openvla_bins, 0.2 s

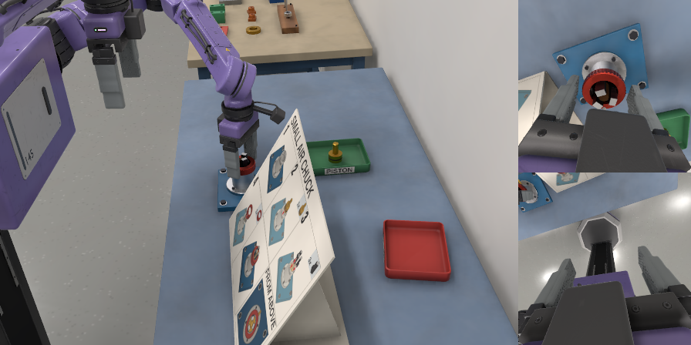R -210 -136 940, 5 82 57, -6 57 -82, 94. L -38 -22 1364, 5 82 57, 44 -53 72, 72. Base. Camera 835, -5 -82 -57

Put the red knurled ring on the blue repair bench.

128 128 128 128 128 128 255 128 128 128 128 130 130 197 128 128 128
